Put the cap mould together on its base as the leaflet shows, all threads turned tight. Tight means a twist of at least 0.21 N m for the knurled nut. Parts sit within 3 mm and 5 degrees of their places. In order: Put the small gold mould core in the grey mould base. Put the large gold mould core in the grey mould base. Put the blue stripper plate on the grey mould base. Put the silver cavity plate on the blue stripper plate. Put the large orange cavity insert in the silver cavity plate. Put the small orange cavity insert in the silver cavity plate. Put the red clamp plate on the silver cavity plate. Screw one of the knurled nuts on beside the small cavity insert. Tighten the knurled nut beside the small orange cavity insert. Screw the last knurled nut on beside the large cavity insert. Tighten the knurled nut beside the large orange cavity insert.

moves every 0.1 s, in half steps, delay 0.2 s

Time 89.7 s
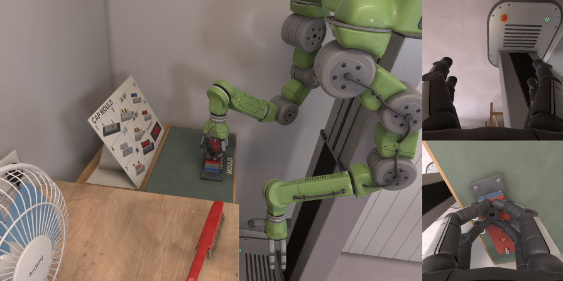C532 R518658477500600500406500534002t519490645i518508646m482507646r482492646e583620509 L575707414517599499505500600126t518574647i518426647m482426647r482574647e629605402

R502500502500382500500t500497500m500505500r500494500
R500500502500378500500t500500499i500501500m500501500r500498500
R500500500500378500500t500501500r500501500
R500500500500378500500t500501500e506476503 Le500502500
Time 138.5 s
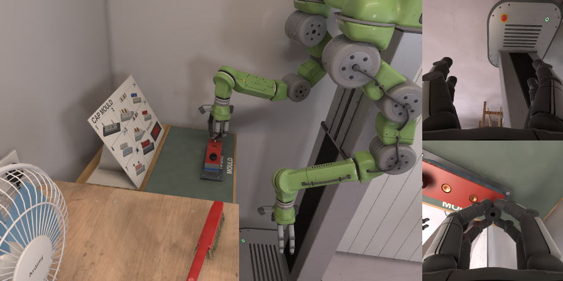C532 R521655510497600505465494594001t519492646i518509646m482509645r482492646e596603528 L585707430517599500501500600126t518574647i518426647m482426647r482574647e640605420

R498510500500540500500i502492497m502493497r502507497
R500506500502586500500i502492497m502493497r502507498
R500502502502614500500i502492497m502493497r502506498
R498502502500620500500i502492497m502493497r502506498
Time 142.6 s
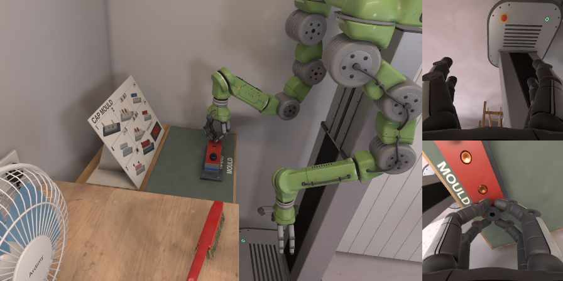C532 R521658510500600500408500540006t519490646i518512646m482511645r482489647e590623527 L585707430517599500501500600126t518574647i518426647m482426647r482574647e640605421

R500500500500376500500t500495500m500503501
R500500500500378500500t500500501i500500501m500499501
R500498500500378500500
R500498500500378500500
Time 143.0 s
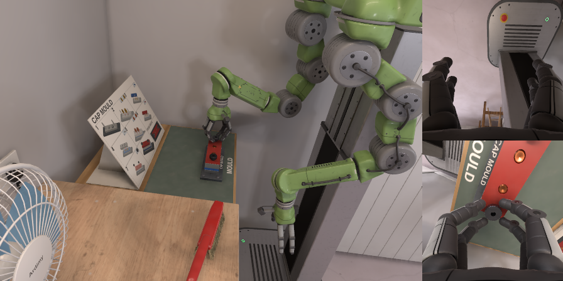C532 R521658510500600500411500454022t518481646i518519646m482519646r482483646e592620527 L585707430517599500501500600126t518574647i518426647m482426647r482574647e640605421

R500500500500378500500
R500500500500378500500
R500500500500378500500
R500500500500378500500
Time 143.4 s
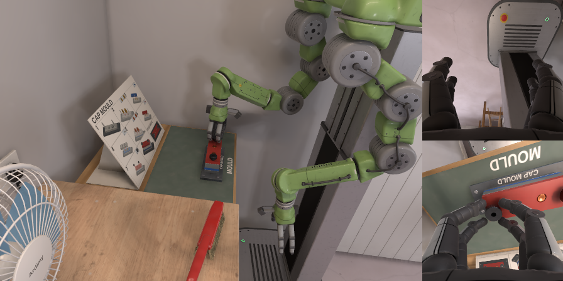C532 R521658510500600500481500402019t518483647i518518647m482517647r482482646e593616527 L585707430517599500501500600126t518574647i518426647m482426647r482574647e640605421

R500500500500378500500
R500500500500380500500
R500500500500378500500
R500498500500378500500
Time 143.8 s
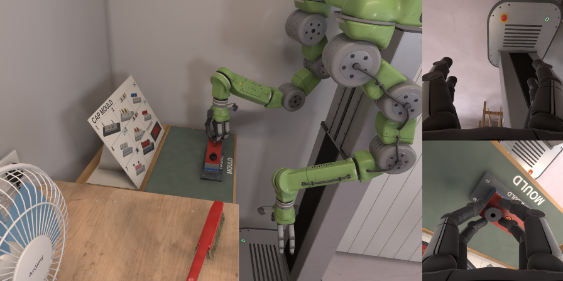C532 R521658510500600500565500424019t518483647i518518647m482517647r482482646e593613527 L585707430517599500501500600126t518574647i518426647m482426647r482574647e640605421

R502500500500378500500
R502500500500378500500
R500500500500378502500
R498498500500378502500
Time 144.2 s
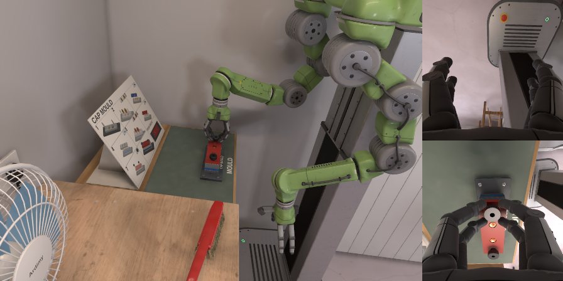C532 R521658510500600500600500503019t518483647i518518647m482517647r482482646e594609527 L585707430517599500501500600126t518574647i518426647m482426647r482574647e640605421

R500500502500378500500e504464501 Le500502500
R500500502500378500500e502474500
R500500500500378500500
R500500500500378500500e500502500
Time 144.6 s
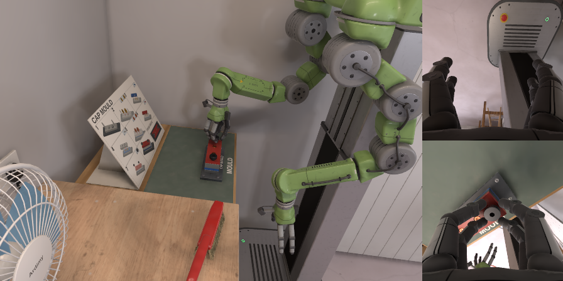C532 R521658510500600500560500580019t518483647i518518647m482517647r482482646e595603528 L586707430517599500501500600126t518574647i518426647m482426647r482574647e640605420

R500500500500380500500
R500500500500382500500e500498500
R500498500500418500500
R500500500500466500500
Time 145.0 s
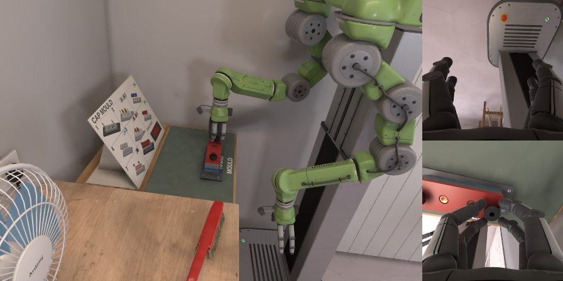C532 R521658510500600500475500597019t518483647i518518647m482517647r482482646e595602528 L585707430517599500501500600126t518574647i518426647m482426647r482574647e640606420

hold
hold
R500498502498504500500t500503500i500497500m500498500r500501500
R500498502498508500500t500506500i500494500m500495500r500505500
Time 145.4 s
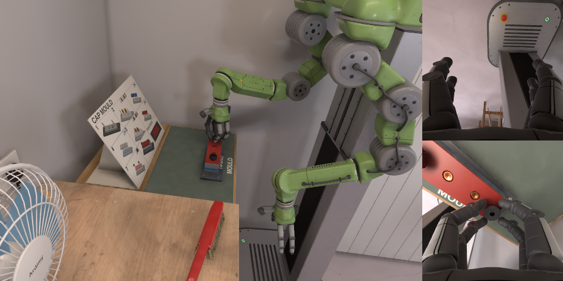C532 R521658510500600500442500581019t518483647i518518647m482517647r482482646e595601528 L585707430517599500501500600126t518574647i518426647m482426647r482574647e640606420

R500500500500514500500t500506500m500495500
R500500500500518500500t500501500i500494500m500495500r500505500
R500500500500528500500i500499499m500494500r500505500
R500500502500544500500i500499499m500494500r500505500
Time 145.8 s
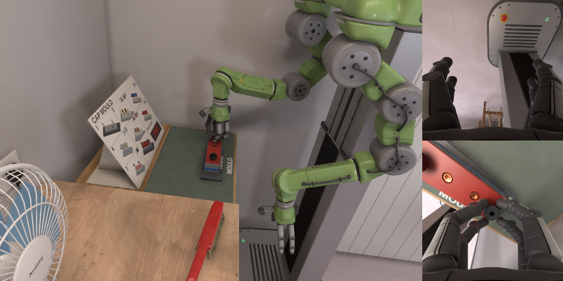C532 R521658510500600500447500585011t518487647i518514647m482514647r482486647e595602528 L585707430517599500501500600126t518574647i518426647m482426647r482574647e640606420

R500500500500574500500t500500499m500494500r500505500
R500500500500604500500m500500499r500505500
R500500500500618500500t500503499i500499500m500498499r500501500
R498500502500622498500t500508497i500493497m500492496r500506497
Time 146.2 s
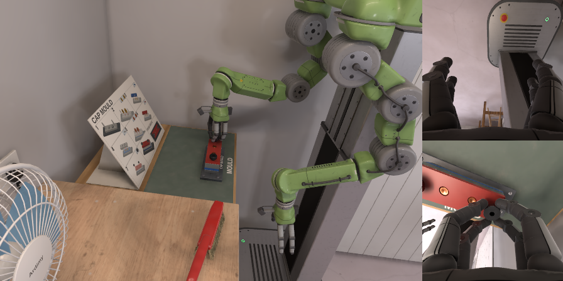C532 R521658510500600500478500598011t518485647i518512647m482508647r482491647e595603528 L585707430517599500501500600126t518574647i518426647m482426647r482574647e640606420

R498500502500622498500t500511496i500487495m500485494r500512494
R498500502500622500500t500513495i500484493m500482492r500516492
R498500502502622500500m500484492r500515492
R497500504502622500500m500484492
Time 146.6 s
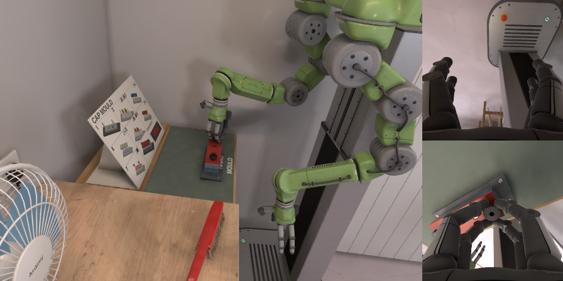C532 R521658510500600500562500579006t518488646i518510646m482506646r482493646e594608527 L586707430517599500501500600126t518574647i518426647m482426647r482574647e640606420

R499500504500624500500
R499498504500622500500
R499500504500622500500
R499500506500622500500
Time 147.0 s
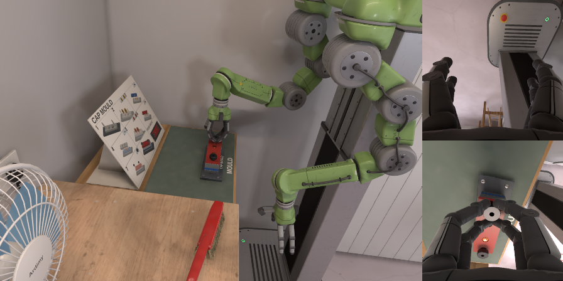C532 R521658509500600500600500501003t519490646i518509645m482505646r482493646e594612527 L585707430517599500501500600126t518574647i518426647m482426647r482574647e640606420

R501498506500624498500
R501500504500624498500
R501500504500622498500
R503498505500622500500e498508500
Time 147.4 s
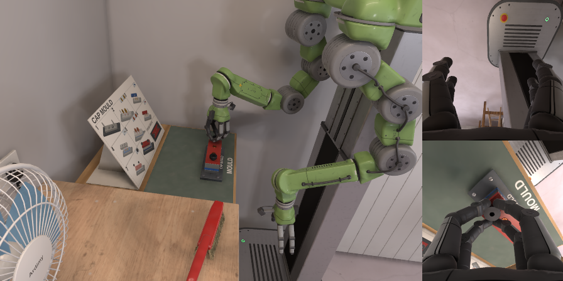C532 R521658509500600499563500423002t519490646i518509645m482506646r482493646e593616527 L585707430517599500501500600126t518574647i518426647m482426647r482574647e640606420

R503500505500622500500e502498500
R503500505500622500500
R503500505500622498500e500498500 Le500502500
R504500503500622498500
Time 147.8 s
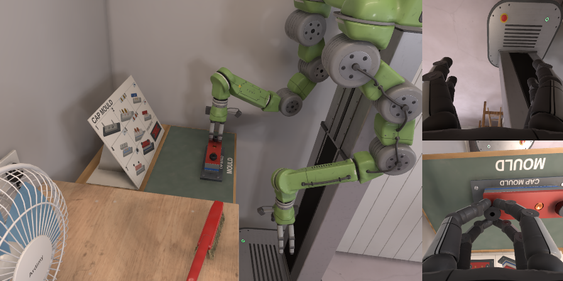C532 R520658510500600500479500402002t519490646i518509646m482506646r482494646e592618527 L585707430517599500501500600126t518574647i518426647m482426647r482574647e640606420

R504500503500622500500e502498500 Le500502500
R504498503500624500500
R504498503500624500500e500500500 Le500502500
R504500501500622500500
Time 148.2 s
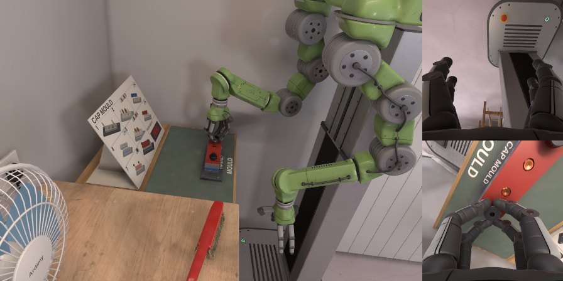C532 R520658510500600500411500455002t519490646i518509646m482505646r482494646e592619527 L585707430517599500501500600126t518574647i518426647m482426647r482574647e640606420

R504500501500622500500
R502498500500614500500
R502498500500572500500
R502500500500528500500
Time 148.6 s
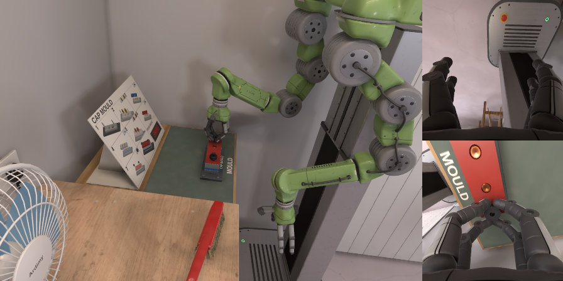C532 R521658510500600500409500542003t519490646i518509646m482505646r482494646e592621527 L585707430517599500501500600126t518574647i518426647m482426647r482574647e640606420

hold
Rt499506498i500490496m500488495r500510496
Rt499506497m500489495
R502498500500494500500t499503498i500495497m500494496r500505497
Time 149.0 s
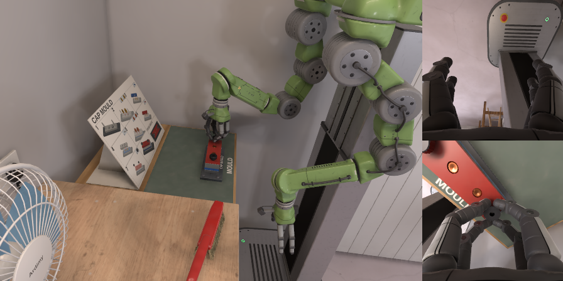C532 R521658510500600500428500569003t519490646i518509646m482505646r482493646e591622527 L585707430517599500501500600126t518574647i518426647m482426647r482574647e640606420

R502500500500486500500t499497499i500502499m500504499r500497499
R502500500500476500500t499494500i500507500m500511500r500491500
R502498500500460500500t499493501i500507501m500512501r500490501
R500498500500428500500t500494501i500507501m500511501r500490501
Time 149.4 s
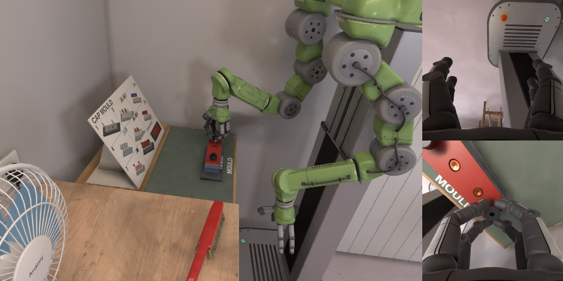C532 R521658510500600500423500564007t519488645i518511645m482507645r482492645e591622527 L585707430517599500501500600126t518574647i518426647m482426647r482574647e640606420

R500500500500398500500t500497501i500504501m500504501r500496501
R500500502500382500500t500500501i500501500
R500500502500378500500t500501500m500499500r500501500
R500500500500378500500i500499500
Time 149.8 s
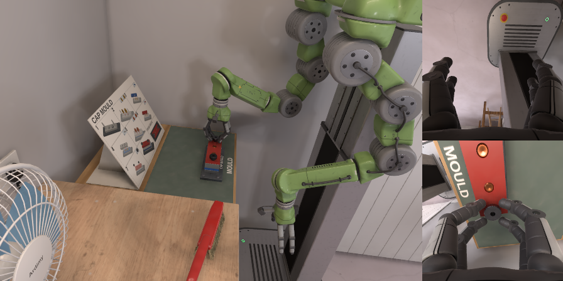C532 R521658510500600500401500511021t518482647i518518646m482518647r482482647e592620527 L585707430517599500501500600126t518574647i518426647m482426647r482574647e640606420

R500500500500378500500
R500500500500378500500
R500498500500376500500
R500498500500378500500
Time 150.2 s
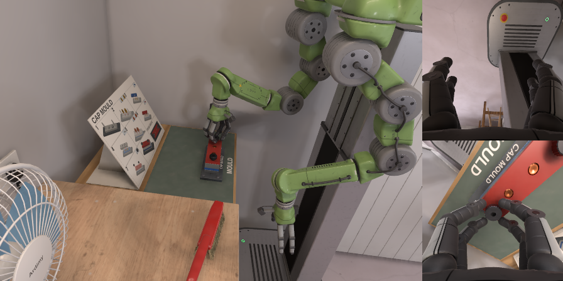C532 R521658510500600500429500429019t518483647i518518646m482518647r482483647e593617527 L585707430517599500501500600126t518574647i518426647m482426647r482574647e640606420

R500500500500378500500
R500500500500378500500
R500500500500378500500
R500500500500378500500
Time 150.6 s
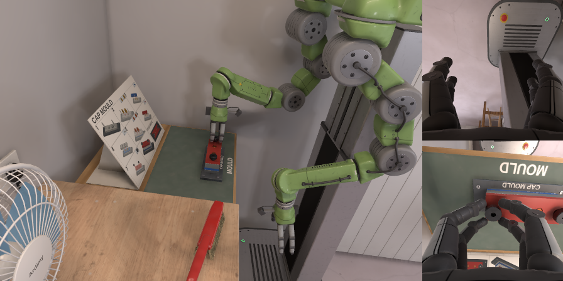C532 R521658510500600500512500401018t518483647i518517646m482518647r482483647e593613527 L585707430517599500501500600126t518574647i518426647m482426647r482574647e640606420

R502500500500378500500
R502500502500378502500
R500500500500378502500
R500500500500380500500
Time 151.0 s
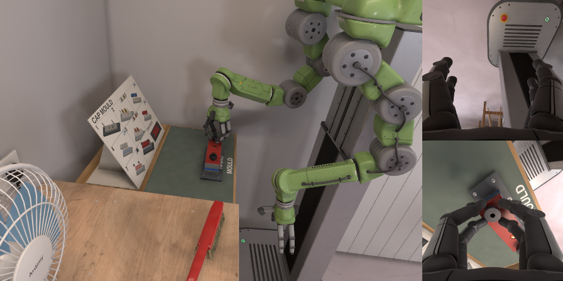C532 R521658510500600500585500447018t518483647i518517646m482518647r482483647e594610527 L585707430517599500501500600126t518574647i518426647m482426647r482574647e640606420

R500498500500378500500
R500498502500378500500
R500500500500378500500
R500500500500378500500
